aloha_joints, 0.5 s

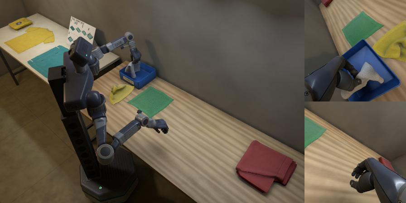R joints 85 75 -97 117 59 -52 22, 453 -275 933, 8 2 -100, 96 26 8, 11, tips 15 34 124, 21 59 125, 4 59 125, -13 60 122, -28 62 109. L joints 76 77 -70 69 85 -97 -66, 425 505 965, -20 30 -93, -51 78 36, 4, tips 17 -31 125, 21 -50 126, 8 -50 126, -13 -48 122, -28 -49 110. Torso joints 575. Base. Camera 203 -1384 2305, 13 71 -69, 97 -24 -6
[1.332, 1.349, -1.217, 1.206, 1.485, -1.701, -1.152, 0.04, 0.017, -0.031, 0.125, 0.021, -0.050, 0.126, 0.008, -0.050, 0.126, -0.013, -0.048, 0.122, -0.028, -0.049, 0.110, 1.480, 1.303, -1.684, 2.034, 1.024, -0.900, 0.391, 0.11, 0.015, 0.034, 0.124, 0.021, 0.059, 0.125, 0.004, 0.059, 0.125, -0.013, 0.060, 0.122, -0.028, 0.062, 0.109, 0.575, 0.000, 0.000, 0.000]

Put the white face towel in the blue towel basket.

[1.370, 1.337, -1.244, 1.177, 1.436, -1.697, -1.225, 0.00, 0.019, -0.068, 0.110, 0.019, -0.031, 0.117, 0.005, -0.038, 0.120, -0.013, -0.048, 0.122, -0.028, -0.049, 0.110, 1.480, 1.302, -1.684, 2.033, 1.024, -0.900, 0.391, 0.11, 0.015, 0.033, 0.125, 0.021, 0.059, 0.125, 0.004, 0.059, 0.125, -0.013, 0.060, 0.122, -0.028, 0.062, 0.109, 0.575, 0.000, 0.000, 0.000]
